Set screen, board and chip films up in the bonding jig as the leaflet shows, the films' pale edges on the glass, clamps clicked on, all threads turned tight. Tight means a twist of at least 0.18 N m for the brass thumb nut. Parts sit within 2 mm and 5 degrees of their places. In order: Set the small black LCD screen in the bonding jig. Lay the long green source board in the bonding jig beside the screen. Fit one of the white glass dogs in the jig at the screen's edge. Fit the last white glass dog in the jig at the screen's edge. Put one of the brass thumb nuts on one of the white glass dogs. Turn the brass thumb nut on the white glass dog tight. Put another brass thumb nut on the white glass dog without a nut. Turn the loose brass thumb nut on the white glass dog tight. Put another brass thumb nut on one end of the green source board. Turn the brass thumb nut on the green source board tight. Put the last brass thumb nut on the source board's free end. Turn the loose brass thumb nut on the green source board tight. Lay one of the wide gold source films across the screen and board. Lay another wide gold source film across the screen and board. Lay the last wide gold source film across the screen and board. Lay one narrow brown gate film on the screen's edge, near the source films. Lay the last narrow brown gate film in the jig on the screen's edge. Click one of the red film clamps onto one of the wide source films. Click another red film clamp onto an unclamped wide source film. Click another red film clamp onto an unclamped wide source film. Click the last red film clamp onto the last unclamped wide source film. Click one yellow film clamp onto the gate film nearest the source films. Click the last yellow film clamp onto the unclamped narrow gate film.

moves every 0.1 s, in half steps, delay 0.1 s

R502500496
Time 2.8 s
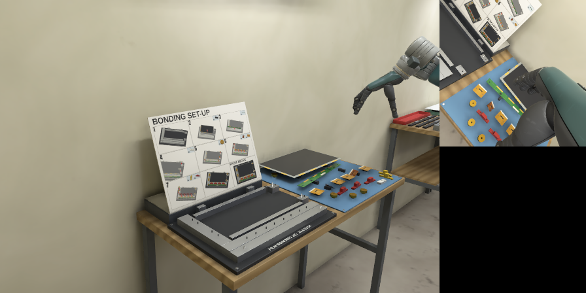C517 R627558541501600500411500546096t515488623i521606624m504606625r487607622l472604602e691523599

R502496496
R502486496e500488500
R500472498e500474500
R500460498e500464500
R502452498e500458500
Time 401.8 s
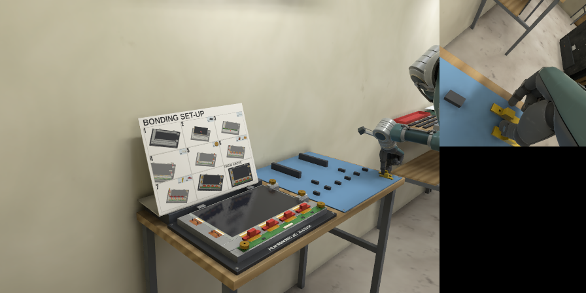C517 R675633606500600500574501567011t515529624i515566625m506544574r490540566l479539560e703579519

Rt500505500i500495500
Rt500504500i500495500
Rt500504500i500495500
Rt500505500i501495500
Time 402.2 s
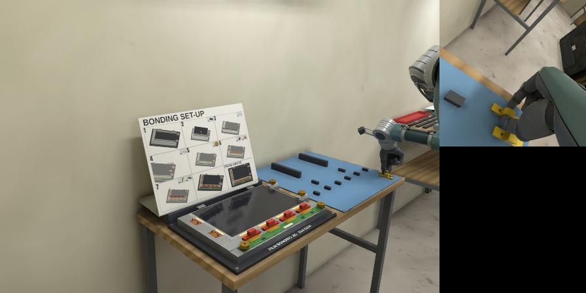C517 R675633606500600500574501567002t515534625i516560626m506544574r490540566l479539560e703579519

Rt500503499i500497499
Rt501508497i502492497m500500498r500500498l500500498
Rt501513495i502487495m500500497r500500497l501500497
Rt501514495i502487495m500500497r500500497
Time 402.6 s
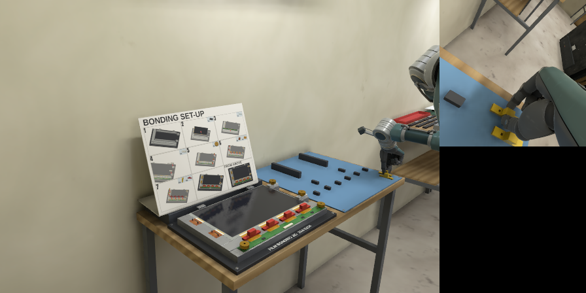C517 R675633606500600500574501567000t515536624i516558625m506544573r490540565l478539558e703579519

Rt501514495i502486495m500500497r500500497l501501497
Rm500500497r500500497
Rm500500497r500500497l500500498
Rm500500497r500500497l500500498
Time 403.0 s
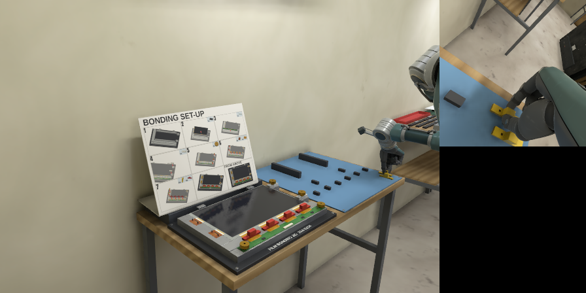C517 R675633606500600500574501567000t515536624i516558625m506544569r490540561l479540555e703579519

R500496498
R500494498m500500497r500501497l500501498
R500478498e506490508
R498456496t502513496m500500497l500501498e513484511
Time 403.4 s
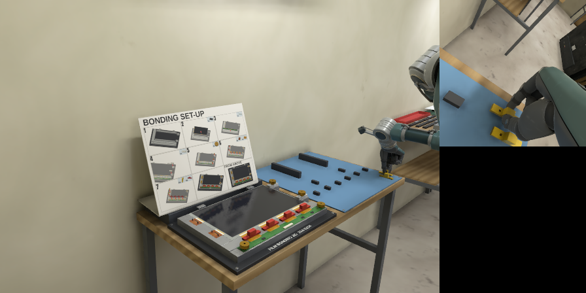C517 R675632606500600500574501567000t515536624i516558625m507544566r490541558l479540553e703579519

R487436489500494500500r499501499e517480509
R468424476500484500500e518478505
R445434459500474500500e518480497
R424464443500462500500t502514495m500501499r500501499l500501500e513488487
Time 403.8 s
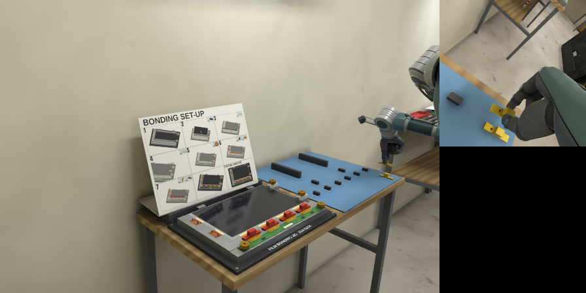C517 R671619603500600500569500572000t515536624i516558625m507544564r490542557l478541551e707575519

R412490431500456500500e509494483
R407498430500454500500e507496488
R407500430500454500500e504498494
R407500430500454500500
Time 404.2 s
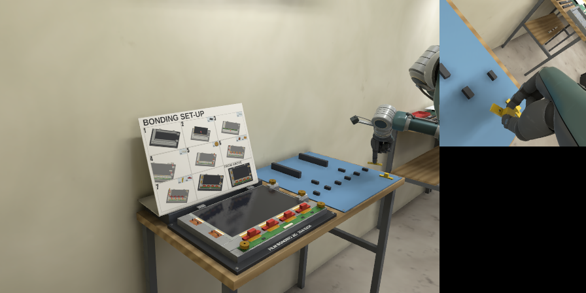C517 R653616589500600500543500590000t515536624i516558625m507545563r490542556l478542551e709573516

R407500430500452500500
R408500432500452500500e495502516
R408500432500454500500e490504527
R406500432500454500500e482508531
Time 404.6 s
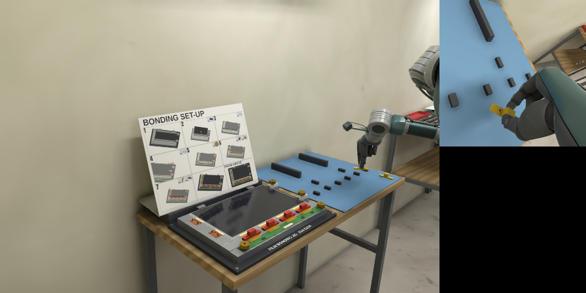C517 R634616575500600500511500599000t515536624i516558625m507545563r490543556l478542551e709573517

R406500432498454500500e474514536
R404500434498454502500e467518542
R404500436500454502500e459522547
R404498434500454500500e451524549
